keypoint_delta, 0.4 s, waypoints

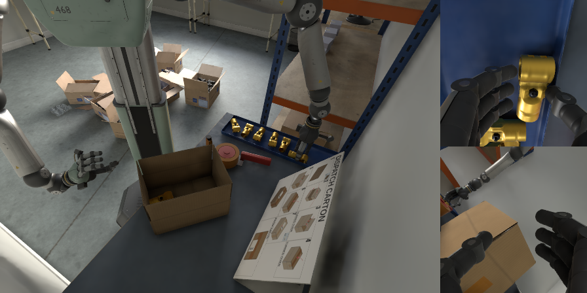R -375 629 519, 88 -46 9, -37 -81 -46, 50, tips 0 -34 145, 23 33 146, 0 33 147, -23 33 147. L 388 741 699, -2 100 -3, -52 -3 -85, 36, tips 0 47 144, 23 -5 147, 0 -7 147, -23 -6 147. Base. Camera 776, 3 72 70, 100 -4 0

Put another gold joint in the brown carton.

R501500499501504503498497499t500500500i500500500m500501500r500500500 L496510495517502530489498484t500475498i500509495m500509495r500508495 B500500500
